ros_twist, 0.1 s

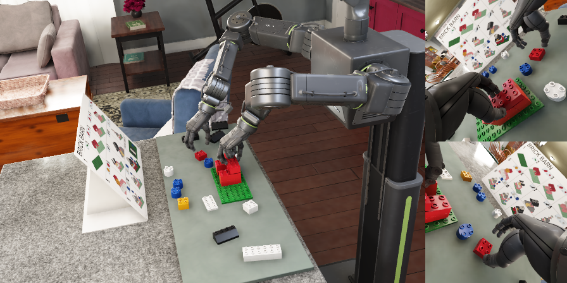R 506 -192 67, 0 0 -100, 94 34 0, 44, tips 13 11 104, 20 68 105, 5 68 105, -9 34 55, -18 32 50. L 429 -41 81, 0 0 -100, -100 0 0, 25, tips 12 -21 104, 19 -59 105, 5 -59 105, -8 -36 47, -18 -35 43. Base. Camera 670 1156 853, -13 -86 -50, -97 21 -9

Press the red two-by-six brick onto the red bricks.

right_twist: {linear: {x: -0.004, y: 0.002, z: -0.003}, angular: {x: 0.00, y: 0.00, z: 0.00}}
right_gripper: {position: 0.044}
right_thumb: {thumb_x: 0.000, thumb_y: 0.000, thumb_z: 0.000}
right_index: {index_x: 0.000, index_y: 0.000, index_z: 0.000}
right_middle: {middle_x: 0.000, middle_y: 0.000, middle_z: 0.000}
right_ring: {ring_x: 0.000, ring_y: 0.000, ring_z: 0.000}
right_little: {little_x: 0.000, little_y: 0.000, little_z: 0.000}
left_twist: {linear: {x: -0.003, y: -0.003, z: -0.029}, angular: {x: 0.00, y: 0.00, z: 0.00}}
left_gripper: {position: 0.010}
left_thumb: {thumb_x: 0.000, thumb_y: 0.000, thumb_z: 0.000}
left_index: {index_x: 0.000, index_y: 0.000, index_z: 0.000}
left_middle: {middle_x: 0.000, middle_y: 0.000, middle_z: 0.000}
left_ring: {ring_x: 0.000, ring_y: 0.000, ring_z: 0.000}
left_little: {little_x: 0.000, little_y: 0.000, little_z: 0.000}
cmd_vel: {linear: {x: 0.000, y: 0.000}, angular: {z: 0.00}}
